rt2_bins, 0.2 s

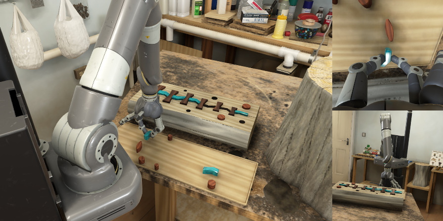R 380 309 53, -3 5 -100, -45 89 6, 13, tips 0 -18 176, 30 125 157, 0 18 178, -30 121 160. Base. Camera -34 -510 794, 43 70 -57, 85 -52 0

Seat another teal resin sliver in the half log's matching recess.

0 132 127 165 128 128 124 255 128 132 126 128 123 132 128 120 125 128 122 133 128 128 128
